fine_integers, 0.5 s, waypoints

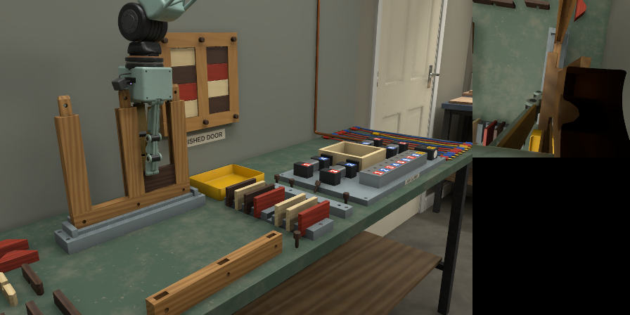R 936 321 127, 0 7 -100, 100 0 0, 23. Base. Camera 87 803 412, 70 -65 -28, -69 -73 -3
93631,32072,12667,-21903,-21835,-695,2287,0,0,0

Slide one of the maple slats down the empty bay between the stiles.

91121,32121,16120,-21877,-21861,-752,2288,0,-18,-4
